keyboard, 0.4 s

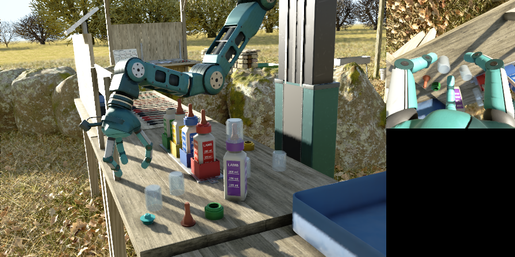R -184 331 899, 7 99 12, 53 -14 84, 62, tips 0 -40 152, 34 20 153, -34 20 153. Base. Camera 1250, -1 26 97, 100 5 0

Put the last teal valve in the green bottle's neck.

> d2 f2 s6 k1 x2 thumb 0 1 0 index -2 0 1 middle 1 -1 0
